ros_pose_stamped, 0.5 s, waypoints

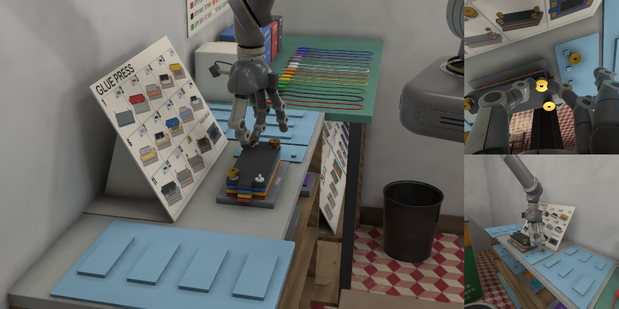R 523 44 79, 0 0 -100, -3 -100 0, 18, tips 0 -22 175, 30 99 175, 0 19 177, -30 97 175. Base. Camera -162 1225 616, 49 -78 -39, -85 -52 -1
pose: {position: {x: 0.5231, y: 0.0441, z: 0.0789}, orientation: {x: -1.000, y: 0.016, z: 0.001, w: 0.001}}
gripper: {position: 0.0176}
thumb: {thumb_x: 0.0000, thumb_y: -0.0216, thumb_z: 0.1753}
index: {index_x: 0.0303, index_y: 0.0991, index_z: 0.1750}
middle: {middle_x: 0.0000, middle_y: 0.0193, middle_z: 0.1775}
ring: {ring_x: -0.0303, ring_y: 0.0970, ring_z: 0.1754}
base: {forward: 0.0000, left: 0.0000, turn_left: 0.000}

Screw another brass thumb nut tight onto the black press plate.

pose: {position: {x: 0.5226, y: 0.0447, z: 0.0788}, orientation: {x: -0.847, y: 0.532, z: -0.001, w: 0.001}}
gripper: {position: 0.0027}
thumb: {thumb_x: 0.0000, thumb_y: -0.0020, thumb_z: 0.1674}
index: {index_x: 0.0303, index_y: 0.0989, index_z: 0.1751}
middle: {middle_x: 0.0000, middle_y: -0.0112, middle_z: 0.1635}
ring: {ring_x: -0.0303, ring_y: 0.0947, ring_z: 0.1762}
